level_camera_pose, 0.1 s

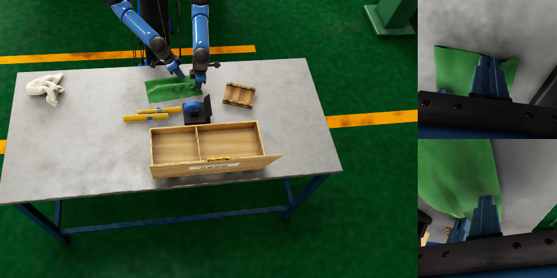R -29 1432 1139, 50 86 -10, -17 22 96, 0. L 56 1430 1088, -1 100 4, 17 4 -98, 3. Base. Camera 2312, 7 88 48, 100 -8 0
R493858535550586490483522596000 L514858522499600504517504402003 B500500500

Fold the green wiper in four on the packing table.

R493859535549586490483521596000 L514855522497599513517513402005
